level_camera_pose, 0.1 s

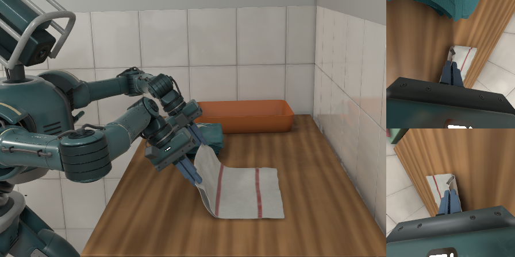R -9 470 1209, 58 82 -5, -81 58 6, 2. L 11 470 1521, 56 83 -4, 83 -56 -6, 2. Base. Camera 564, -1 27 96, 100 3 0
R498617552558582495419558506002 L503617630556583496583444494002 B500500500

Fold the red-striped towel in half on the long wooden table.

R493622552558581496419558506000 L498622631557582496582443494000
